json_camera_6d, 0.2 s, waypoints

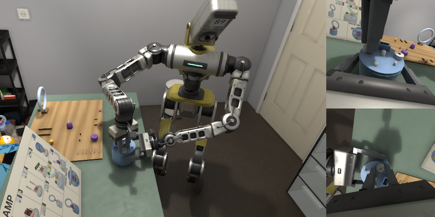R -165 163 985, -9 83 55, -73 32 -60, 29. L -173 183 1042, -97 21 -9, -20 -56 80, 110. Base. Camera 798, 9 -82 -56
{"right": {"position": [-0.165, 0.163, 0.985], "rotation": [0.679, 0.460, -0.572, -0.728, 0.323, -0.604], "gripper": 0.029}, "left": {"position": [-0.173, 0.183, 1.042], "rotation": [-0.113, -0.802, -0.586, -0.196, -0.561, 0.805], "gripper": 0.110}, "base": [0.000, 0.000, 0.000]}

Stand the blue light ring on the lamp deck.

{"right": {"position": [-0.176, 0.138, 0.979], "rotation": [0.751, 0.429, -0.502, -0.652, 0.361, -0.667], "gripper": 0.029}, "left": {"position": [-0.174, 0.184, 1.042], "rotation": [-0.113, -0.802, -0.586, -0.196, -0.561, 0.805], "gripper": 0.110}, "base": [0.000, 0.000, 0.000]}
